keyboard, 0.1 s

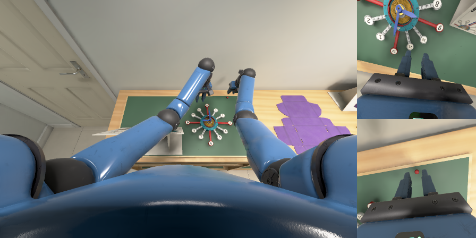R 403 703 611, -1 96 27, 100 0 0, 28. L 135 605 464, 1 99 -12, -99 -1 -12, 28. Base. Head 0 62. Camera 789, 0 88 47, 100 0 0

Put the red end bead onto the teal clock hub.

R> a1 f8 L> a18 r11 w17 i2 q2
